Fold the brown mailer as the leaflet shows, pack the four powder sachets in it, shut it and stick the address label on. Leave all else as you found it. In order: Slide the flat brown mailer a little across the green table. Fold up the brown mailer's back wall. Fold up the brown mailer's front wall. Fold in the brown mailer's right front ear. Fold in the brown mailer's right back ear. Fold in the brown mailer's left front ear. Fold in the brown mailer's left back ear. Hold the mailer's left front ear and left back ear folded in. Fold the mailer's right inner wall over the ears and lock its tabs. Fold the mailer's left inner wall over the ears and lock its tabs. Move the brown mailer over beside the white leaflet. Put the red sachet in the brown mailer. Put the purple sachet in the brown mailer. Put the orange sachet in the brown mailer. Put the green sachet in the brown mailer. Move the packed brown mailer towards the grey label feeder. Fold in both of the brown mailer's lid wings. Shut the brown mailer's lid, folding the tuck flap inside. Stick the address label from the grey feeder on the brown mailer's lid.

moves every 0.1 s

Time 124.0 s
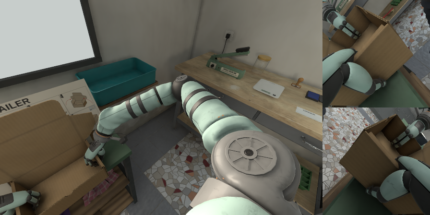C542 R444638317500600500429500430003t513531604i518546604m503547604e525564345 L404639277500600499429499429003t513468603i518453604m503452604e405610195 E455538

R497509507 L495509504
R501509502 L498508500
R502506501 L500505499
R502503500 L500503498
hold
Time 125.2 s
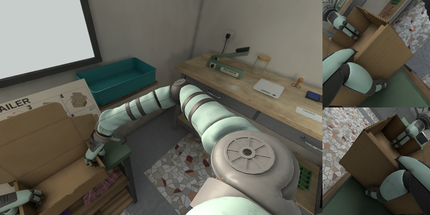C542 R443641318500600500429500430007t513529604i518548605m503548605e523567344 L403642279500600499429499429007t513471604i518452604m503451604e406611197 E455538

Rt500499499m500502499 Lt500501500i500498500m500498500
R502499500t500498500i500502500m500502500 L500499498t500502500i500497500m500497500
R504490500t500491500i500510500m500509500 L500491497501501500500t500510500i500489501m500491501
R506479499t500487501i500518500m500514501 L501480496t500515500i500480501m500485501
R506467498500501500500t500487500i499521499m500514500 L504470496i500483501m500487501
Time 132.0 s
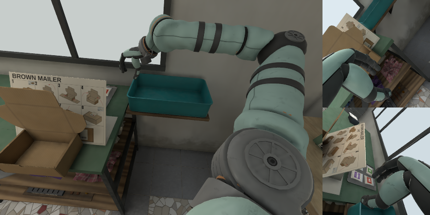C541 R475562365482598511416479550040t513513604i518566605m503566605e576526335 L404602240503600509473509404039t513487604i518435605m503434605e404596153 E455538

B516453556
B518447564
B520443570
B522439574
B523437576
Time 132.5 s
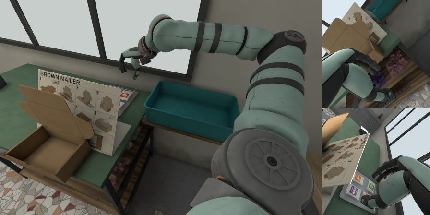C542 R474562364482598511416479550040t513513604i518566605m503566605e574526334 L403602239503600509473509404039t513487604i518435605m503434605e403596152 E455538

B522437577
B522438576
B521440572
B520444568
B518449562
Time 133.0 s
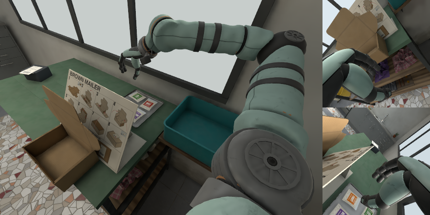C542 R474562364482598510416479550040t513513604i518566605m503566605e572526338 L403602239502600508473509404039t513487604i518435605m503434605e405596151 E455538

B515455554
B512462545
B510470536
B507480525
B503489514
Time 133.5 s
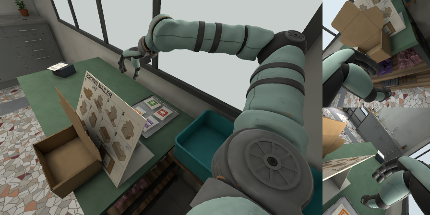C542 R474562363482598510416479550040t513513604i518566605m503566605e573526332 L403602238502600508473508404039t513487604i518435605m503434605e402596149 E455538

hold
hold
hold
hold
hold
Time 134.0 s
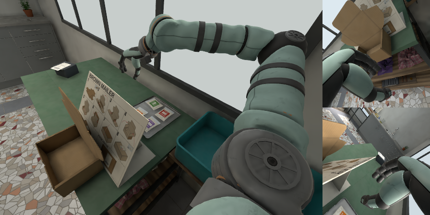C542 R474562364482598511416479550040t513513604i518566605m503566605e575526334 L404602239503600509473509404039t513487604i518435605m503434605e403596152 E455538

hold
hold
hold
hold
hold
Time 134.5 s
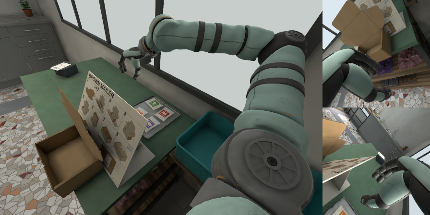C542 R474562364482598511416479550040t513513604i518566605m503566605e575526333 L404602239502600508473509404039t513487604i518435605m503434605e403596151 E455538

Rt500499500i500501500
Rt499495501i499506501m500492496
Rt500487501i498515501m501479485
Rt500480500i496519500m502473469
Rt500481498i496517497m502480466
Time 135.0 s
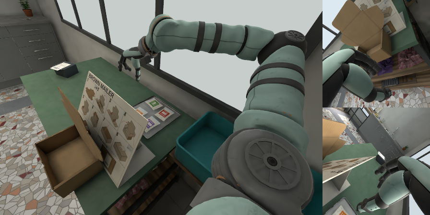C542 R474562364482598511416479550052t513497605i515582606m504541582e574526333 L404602239503600508473509404039t513487604i518435605m503434605e403596151 E455538

Rt500488498m501491474
Ri499504499
Rm500500495
Rm500500498
R503502501
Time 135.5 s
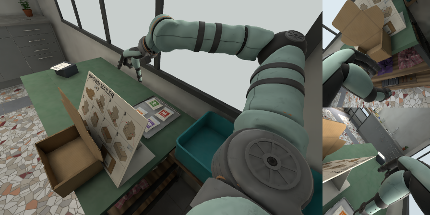C542 R474562364482598511416479550061t513490603i513589604m505536563e574526333 L404602239503600508473509404039t513487604i518435605m503434605e403596151 E455538

R514513510499502499500
R524525519498504497500
R528530522498504496500
R528530523498504497500
R528530523498504497500
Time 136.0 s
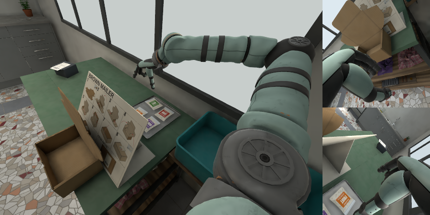C542 R486576374487599508418485555061t513489603i513589604m505536563e579529331 L404602239503600508473509404039t513487604i518435605m503434605e403596151 E455538

R527531521498504497500
R525533519498503497500
R524535519498503497500
R523536519498504497500
R523535518499504497500
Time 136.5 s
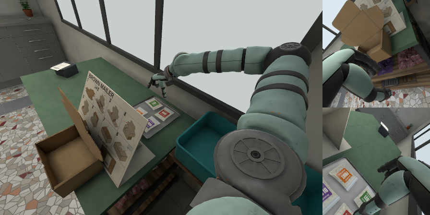C542 R500595385493600504421492561061t513489603i513589604m505536563e580532331 L404602239503600508473509404039t513487604i518435605m503434605e403596151 E455538

R523535518499503497500
R523535518498503497500
R523535518499503497500
R521532516499503497500
R512518509
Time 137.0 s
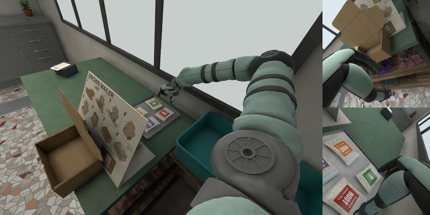C542 R513617396499600500425499566061t513489603i513589604m505536563e577538335 L404602239502600508473509404039t513487604i518435605m503434605e403596151 E455538

R504504502
hold
hold
hold
hold
R500498500
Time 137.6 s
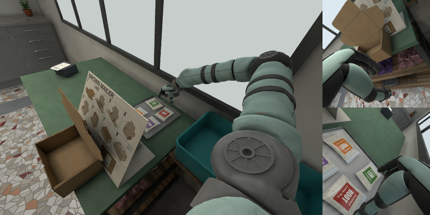C542 R513617396499600501425499566061t513489603i513589604m505536563e577538336 L404602239502600508473509404039t513487604i518435605m503434605e403596151 E455538

hold
R500497499
hold
hold
R500502498
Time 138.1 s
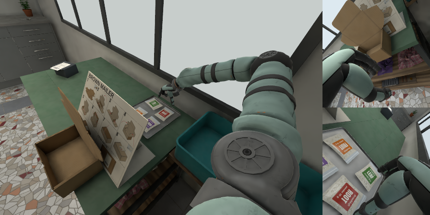C542 R513617396499600501425499566061t513489603i513589604m505536563e577538335 L404602239502600508473509404039t513487604i518435605m503434605e403596151 E455538

R501522496e492506506
R503542494e487513510
R502546496
R501541498
R501530499
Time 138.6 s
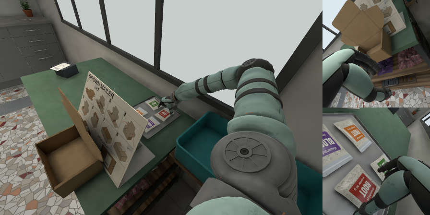C542 R513637395499600501425499566061t513489603i513589604m505536563e571546340 L403602239502600508473509404039t513487604i518435605m503434605e403596151 E455538

R501518499
R501507499
hold
hold
hold
